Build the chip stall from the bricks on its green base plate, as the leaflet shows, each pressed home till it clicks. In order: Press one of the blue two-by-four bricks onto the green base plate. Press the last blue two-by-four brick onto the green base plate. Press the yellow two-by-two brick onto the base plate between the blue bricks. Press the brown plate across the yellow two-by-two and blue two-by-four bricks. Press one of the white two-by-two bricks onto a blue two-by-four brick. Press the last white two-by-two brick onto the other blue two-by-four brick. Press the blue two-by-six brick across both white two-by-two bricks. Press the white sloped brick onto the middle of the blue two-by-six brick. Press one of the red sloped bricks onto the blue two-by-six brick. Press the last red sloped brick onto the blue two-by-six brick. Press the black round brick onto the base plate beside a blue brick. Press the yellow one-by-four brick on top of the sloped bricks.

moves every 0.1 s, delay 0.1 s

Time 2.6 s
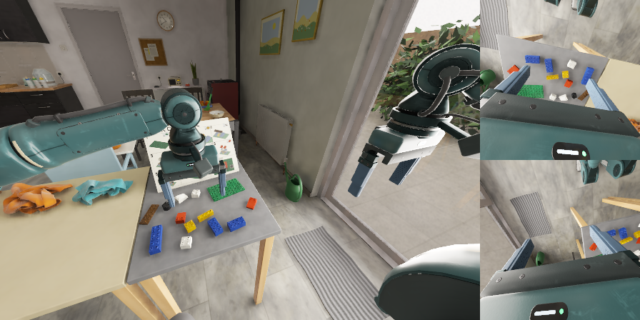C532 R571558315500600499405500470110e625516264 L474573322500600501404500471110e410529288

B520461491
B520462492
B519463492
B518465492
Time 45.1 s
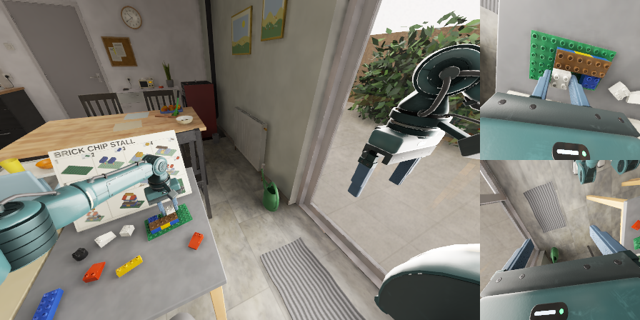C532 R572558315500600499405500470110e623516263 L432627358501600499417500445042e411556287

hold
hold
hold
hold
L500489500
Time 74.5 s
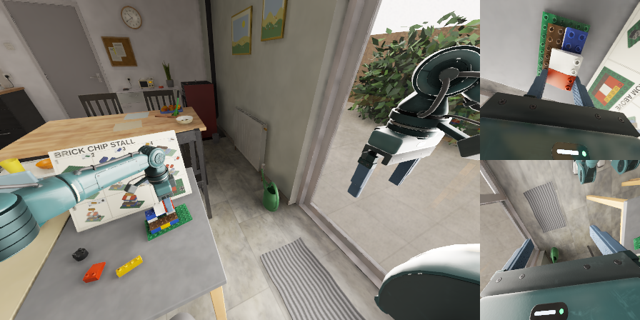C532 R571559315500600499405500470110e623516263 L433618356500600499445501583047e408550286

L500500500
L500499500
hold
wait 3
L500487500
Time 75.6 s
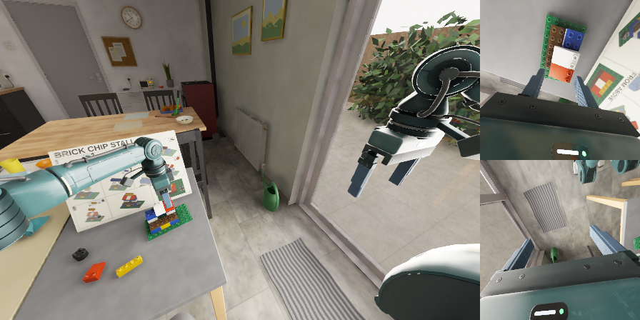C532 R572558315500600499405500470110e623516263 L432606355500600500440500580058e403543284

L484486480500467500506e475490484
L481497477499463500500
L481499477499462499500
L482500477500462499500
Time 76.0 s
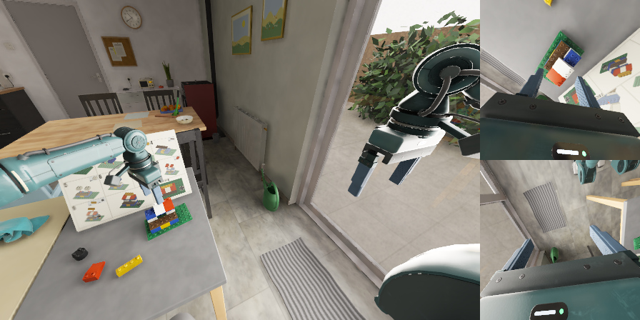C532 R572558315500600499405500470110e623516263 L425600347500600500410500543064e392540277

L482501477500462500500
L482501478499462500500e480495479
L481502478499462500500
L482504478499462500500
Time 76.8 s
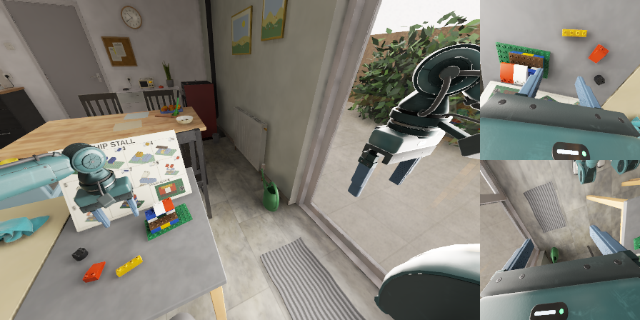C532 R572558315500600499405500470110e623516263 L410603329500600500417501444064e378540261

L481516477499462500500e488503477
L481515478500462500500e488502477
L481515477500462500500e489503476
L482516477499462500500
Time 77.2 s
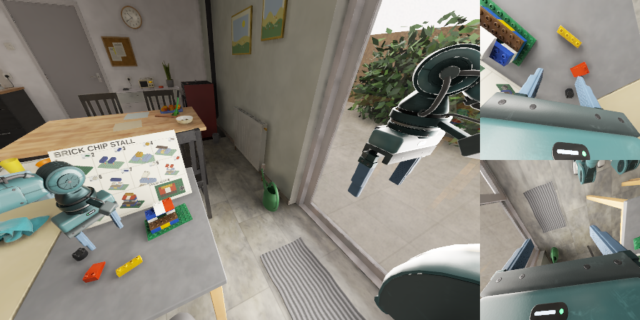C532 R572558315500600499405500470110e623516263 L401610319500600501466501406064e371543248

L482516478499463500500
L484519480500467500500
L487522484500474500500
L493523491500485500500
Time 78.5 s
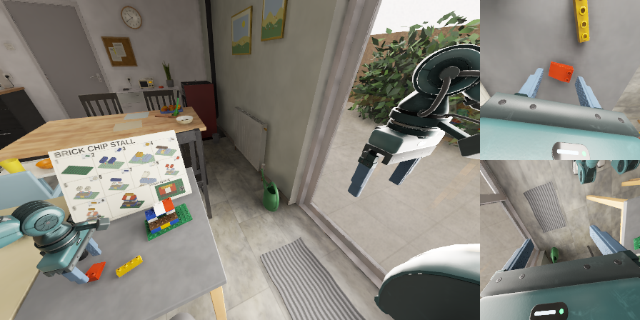C532 R572558315500600499405500470110e623516263 L392629308500600500523500403064e368549240

L499517500500500500472
L500510500e501501503
L501504500
L500500501
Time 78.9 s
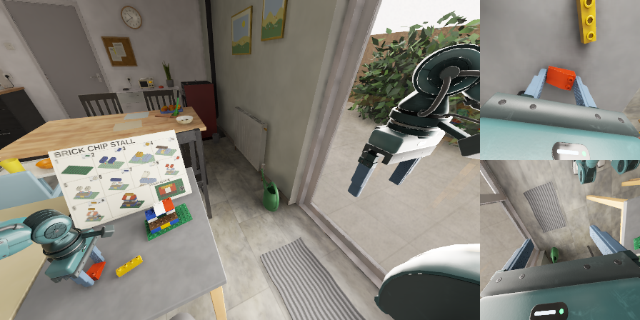C532 R572558315500600499405500470110e623516263 L392633308500600500523500403048e369551242

hold
hold
hold
L500488500
L501475501500503500500
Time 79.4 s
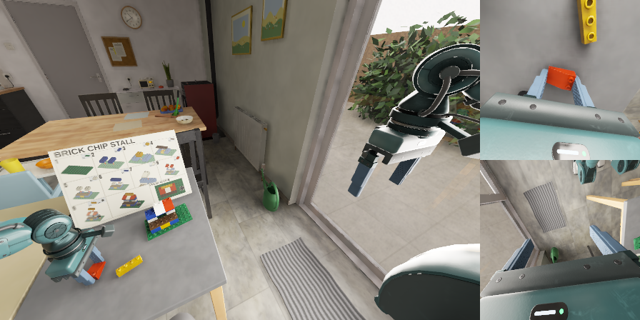C532 R572558315500600499405500470110e623516263 L392633308500600500523500403047e369550242

L505472508500515500500
L510479514500529500500
L513483518500536500500
L512484518500538500500e506492517
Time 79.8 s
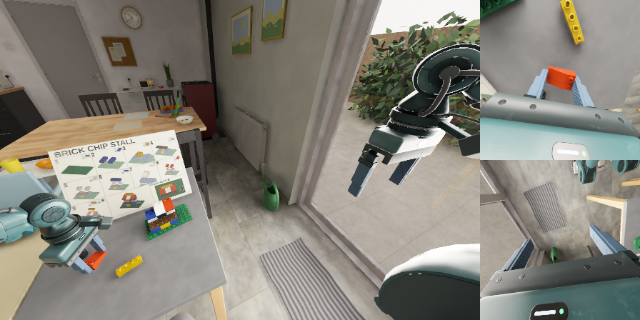C532 R572558315500600499405500470110e623516263 L395623312500600500495500400047e369547243

L512484519500538500500e507491518
L512484519500538500500e508492519
L513485519500538499500
L512484518500538499500
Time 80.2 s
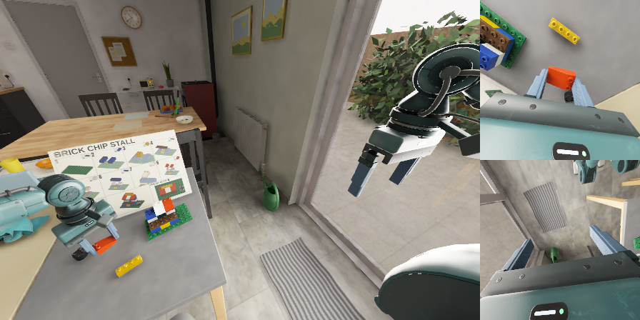C532 R572558315500600499405500470110e623516263 L401615321500600500437500422047e373544252

L512484519500538500500
L513485519501538500500
L513488519501538500500e511494517
L512491518500538500500
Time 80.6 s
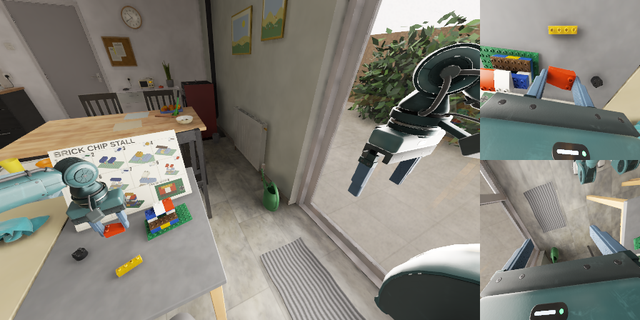C532 R572558315500600499405500470110e623516263 L406609328500600500408500461047e376543258

L512494518500538500500
L512497518500538500500
L512499519500538500500
L512500519500538500500e514500518
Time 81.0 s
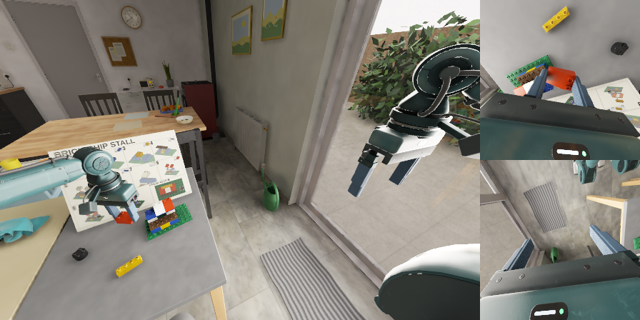C532 R572558315500600499405500470110e623516263 L411607335500600499401500515047e381542265

L512501519501539500500e515499517
L512503518501538500500e515501516
L511506517500537500500e516505515
L510509516500533501500e516505514
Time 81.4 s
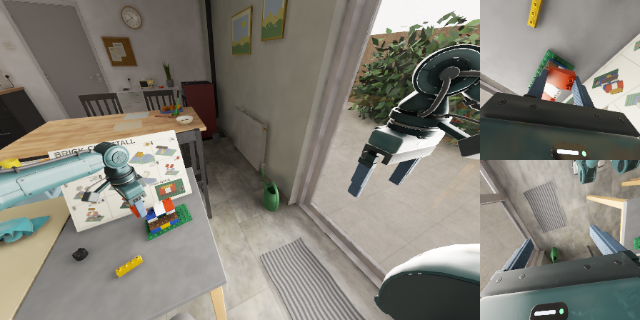C532 R571558315500600499405500470110e623516263 L417609344500600499428501570047e390543274

L507514511501522501500
L503518505501511500500
L500514501
L500506501
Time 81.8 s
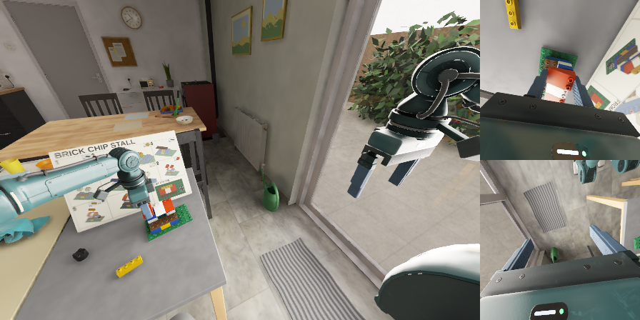C532 R572559315500600499405500470110e624516263 L419615347500600500445500583047e393547277

hold
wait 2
L501501501
L502502502
L502503502
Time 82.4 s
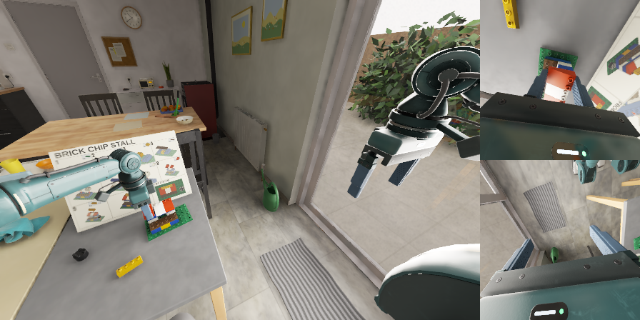C532 R572559315500600499405500470110e624516263 L419616347500600500445500583047e393547277

L501502501
L500503500
L500504500
L500506500
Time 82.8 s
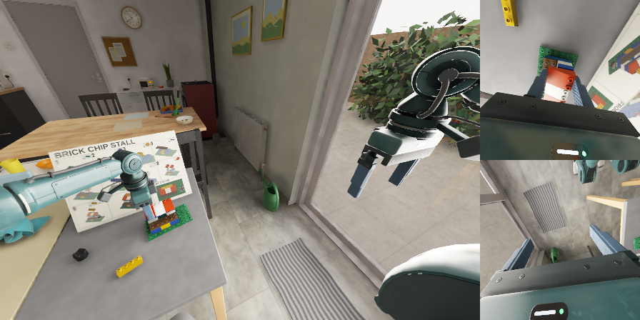C532 R572559315500600499405500470110e623516263 L420617348500600500445500583047e394548278

L500509500
L500512500
L500512500
L500512500
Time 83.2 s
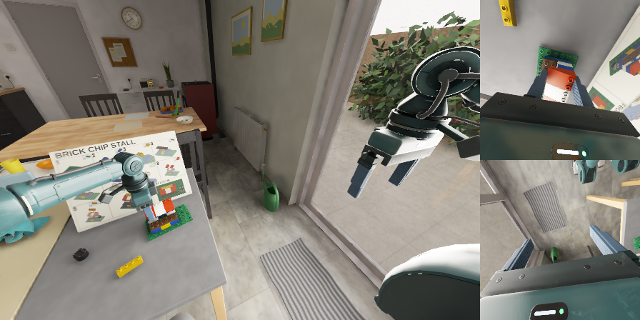C532 R571559315500600499404500470110e623517264 L419618348499600500445499583047e394549278

hold
hold
L500507500
L500502500
L500501500
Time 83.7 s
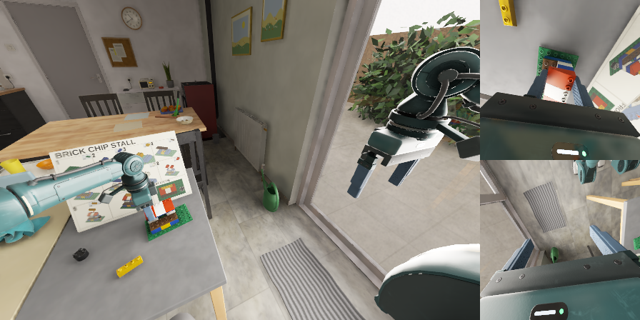C532 R571559315500600499405500470110e623517263 L420618348500600500445500583047e394549278

L500501500500500500511
hold
L500500500
hold
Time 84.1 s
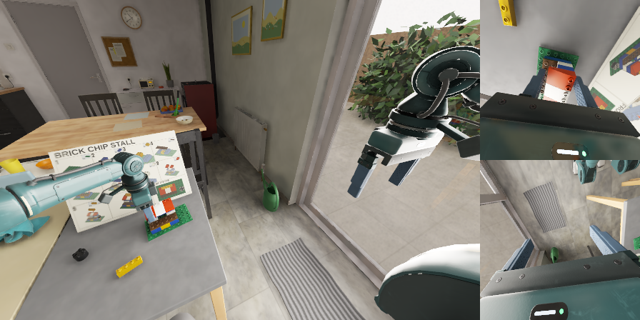C532 R572559315500600499405500470110e624516263 L420618348500600500445500583058e394549278

hold
hold
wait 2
L500488500
L499474499
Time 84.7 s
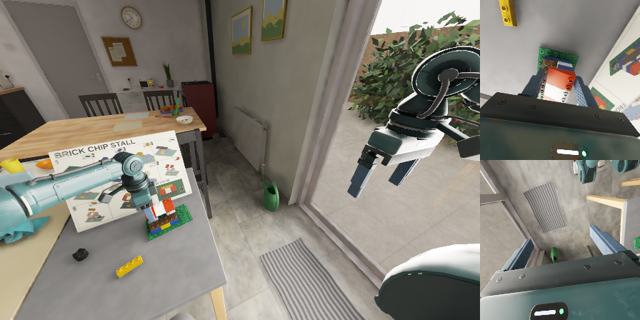C532 R572559315500600499405500470110e623516263 L420618348500600500445500583058e394549278

L494462497500498500500
Re499500500 L487460492500494500500e488478490
L472471483500488500500e479482481
L459488474499483499490e472491471
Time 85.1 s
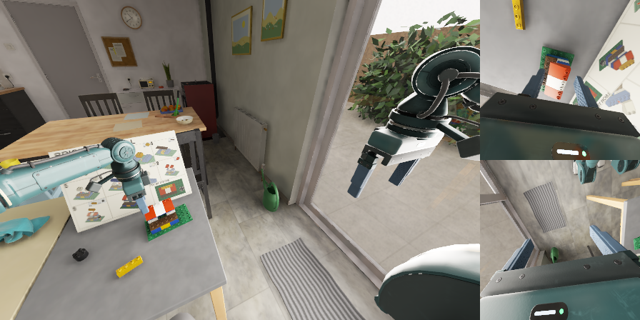C532 R571558315500600499405500470110e623516263 L416602345499600501440499580058e388540273

L453505471499480499500
L454514472500480500500
L456521473500481500500
L457524473500482500500
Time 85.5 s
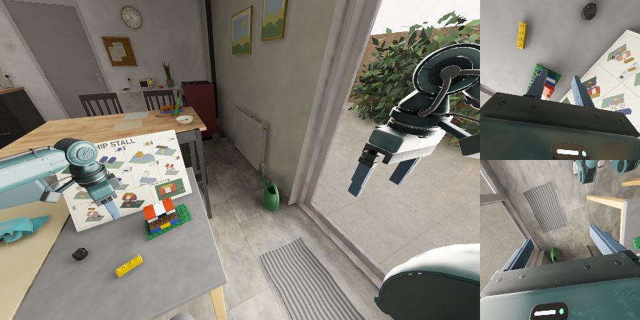C532 R572558315500600499405500470110e623516263 L398603335500600500422500562048e379540262

L456526473499482500500
L458526474499482500500e487506474
L464527479500485500500
L472528484500489500500
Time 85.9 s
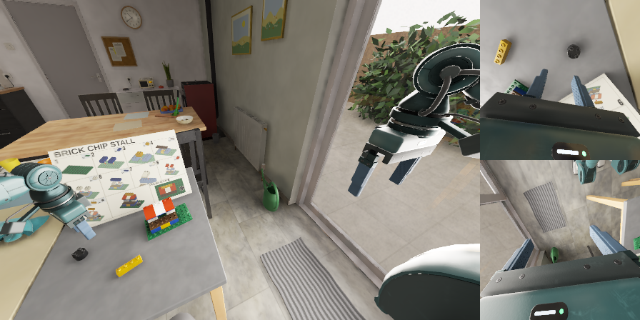C532 R572558315500600499405500470110e623516263 L378615323500600500407500537048e371545248

L485525491500494500500
L495520497
L500511500
hold
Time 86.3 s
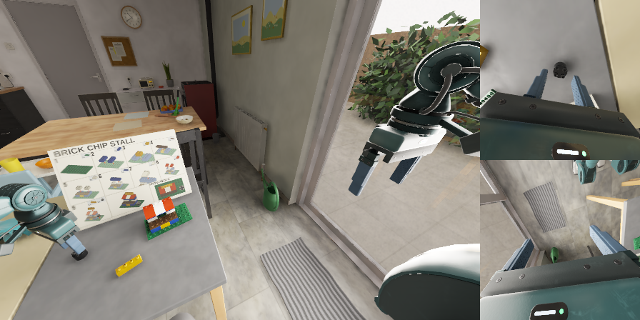C532 R572557315500600499405500470110e623516263 L372624320500600500405500530048e371548247

L500501500
hold
L500501500
L500508500
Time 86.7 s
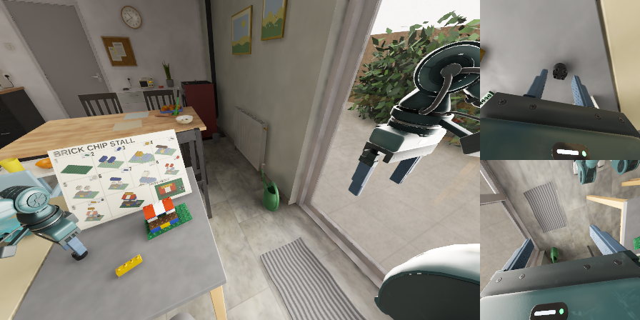C532 R572557315500600499405500470110e623516263 L372625320500600500405500530048e371548247

L500515499
L500515499500501501500
L500510500500501501472
L500506500
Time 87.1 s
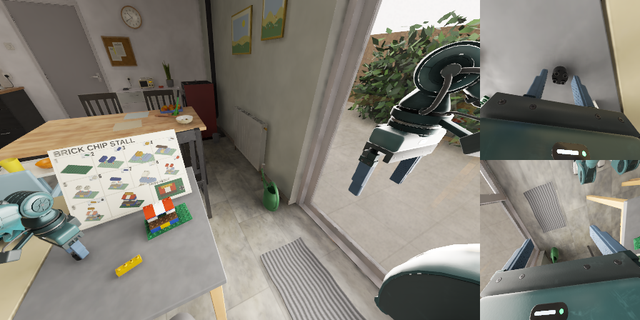C532 R572557315500600499405500470110e623516263 L373630320500600500405500531048e371550248

L500504500
hold
hold
hold
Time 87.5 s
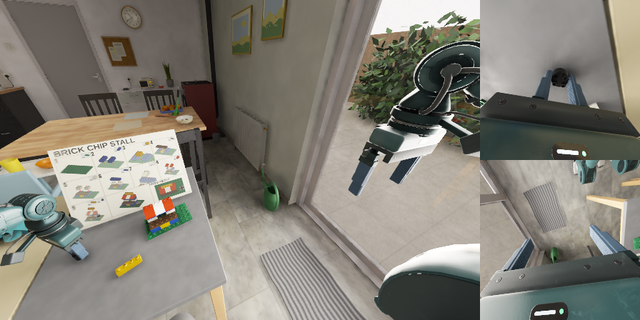C532 R572557315500600499405500470110e623516263 L372631320499600500405500531030e371551248

L500488500
L502475501
L513466508500503500500
L526466514500507499500e503485509
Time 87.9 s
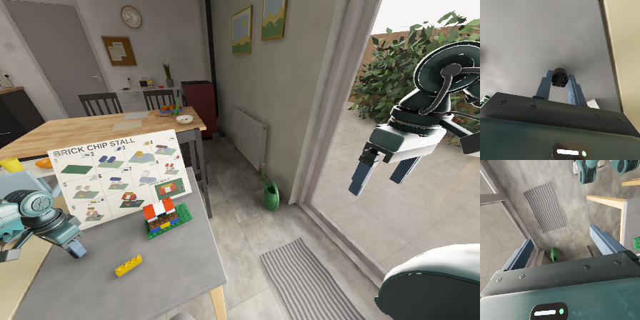C532 R572557315500600499405500470110e623516263 L373626320499600500405499531030e371549247

L537469520500510500500e508485519
L542472523500511500500
L545474524500512500500
L545476524499512500500
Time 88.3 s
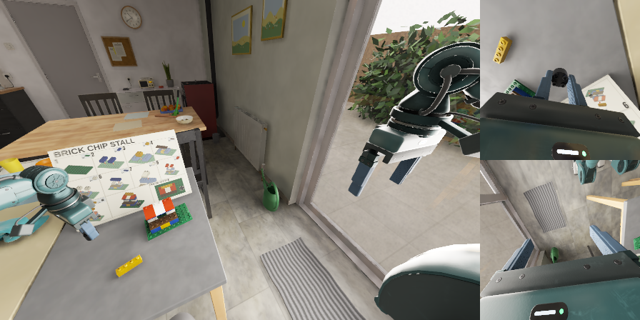C532 R572558315500600499404500470110e623516263 L389612329500600500410500544030e375543257

L547478525500512500500
L547482526500512500500e524491532
L548489527500513500500e527492531
L549496527500513500500
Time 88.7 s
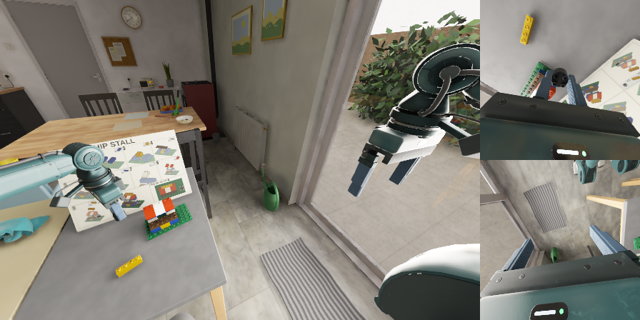C532 R572558315500600499405500470110e623516263 L409603339499600500420500560030e385540270

L549500526500513500500
L549500527501513500500
L550501528501513500500
L548505527500513500500e546504527
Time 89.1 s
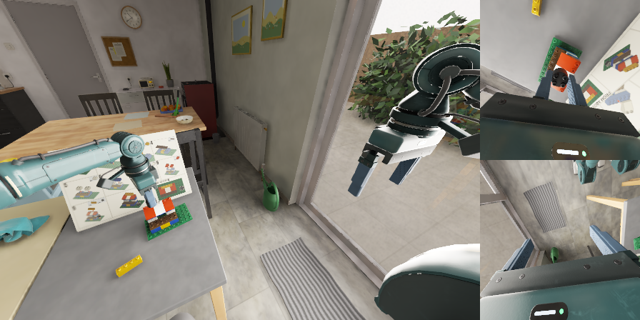C532 R572558315500600499405500470110e623516263 L430603350499600500433500574030e401542283

L540517522500511500500e541508520
L528532515501508500500
L514544508
L504547503
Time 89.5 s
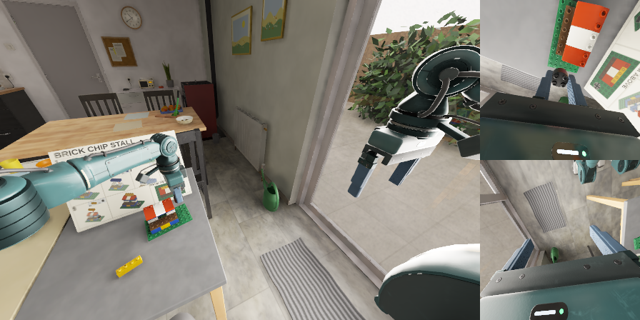C532 R572559315500600499404500470110e623516263 L445611357499600499444500583030e414546289

L499539500
L499527500
L499514500
L500507500
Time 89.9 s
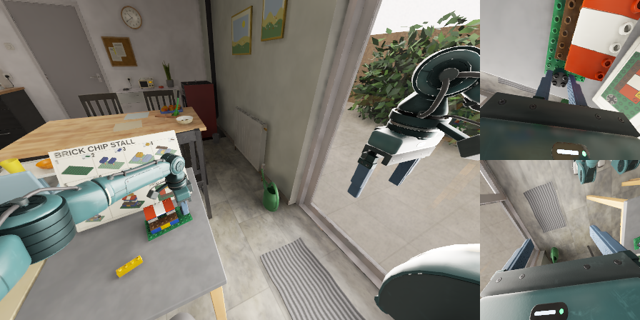C532 R572559315500600499405500470110e623516263 L446627358500600500444500583030e418555290

hold
L500500500
hold
hold
L500501500
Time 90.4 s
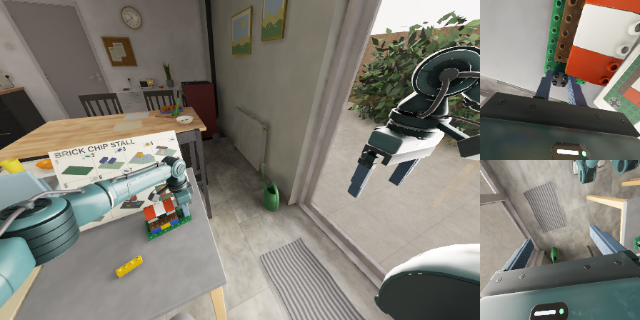C532 R572559315500600499405500470110e623516263 L446629358500600500444500583030e419556290

L501502499499501499500
hold
L501502499
L500503500
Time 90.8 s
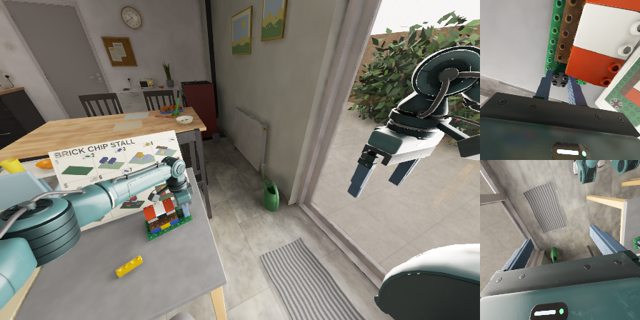C532 R572559315500600499405500470110e623516263 L446629358501600499445501583030e419557290

L500505500
L500507500
L500510500
L500513500
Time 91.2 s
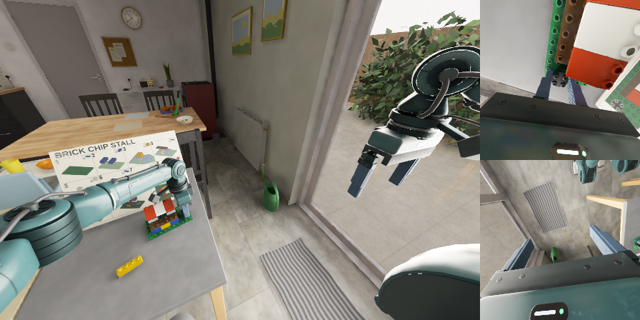C532 R572559315500600499404500470110e623516263 L446631358500600499445501583030e420558290

L500513500
L500514500500500500500
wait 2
L500508500
L500502500
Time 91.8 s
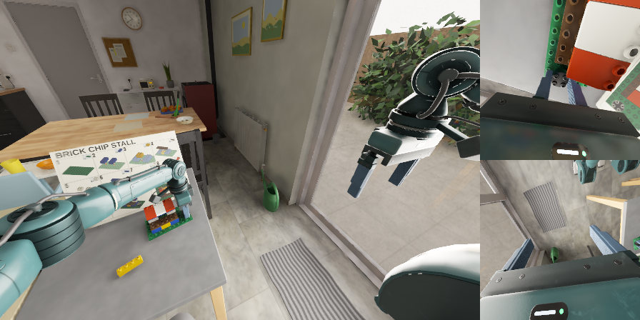C532 R571559315500600499405500470110e623516264 L446631358500600499445501583030e420558291

L500501500e498496501
L500500500500500500512
hold
hold
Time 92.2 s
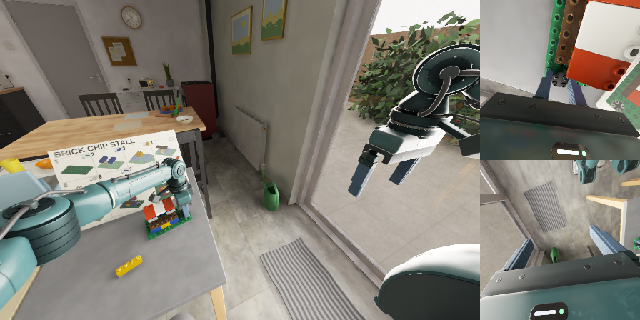C532 R572558315500600499405500470110e623516263 L446630358500600499445501583036e419556290

hold
hold
hold
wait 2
L500488500
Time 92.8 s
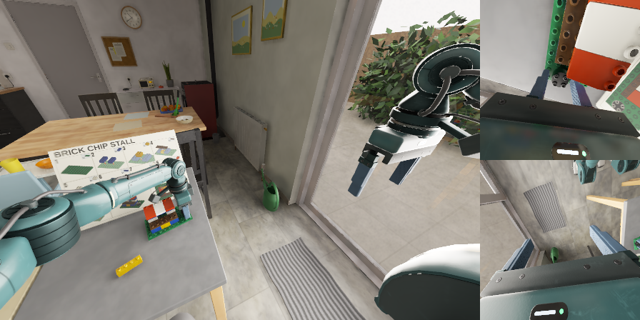C532 R572558315500600499405500470110e623516263 L446630358500600499445501583042e419556290

L500473500
L500458500
L499453497
L490460482500498500500
